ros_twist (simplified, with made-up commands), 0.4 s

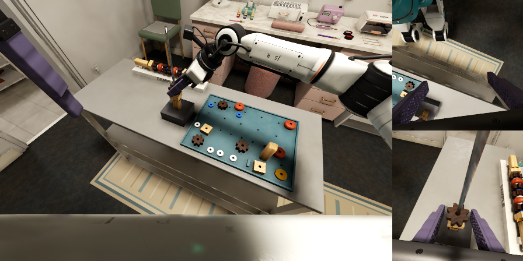R 584 81 901, 23 63 -74, 94 -34 0, 56. L 300 270 1084, 0 0 -100, -11 99 0, 128. Camera 142 0 1258, 57 0 -82, 0 -100 0

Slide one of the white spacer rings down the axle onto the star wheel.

right_twist: {linear: {x: -0.068, y: -0.138, z: -0.003}, angular: {x: 0.00, y: 0.01, z: 0.15}}
right_gripper: {position: 0.033}
left_twist: {linear: {x: 0.000, y: 0.000, z: 0.000}, angular: {x: 0.00, y: 0.00, z: 0.00}}
left_gripper: {position: 0.128}
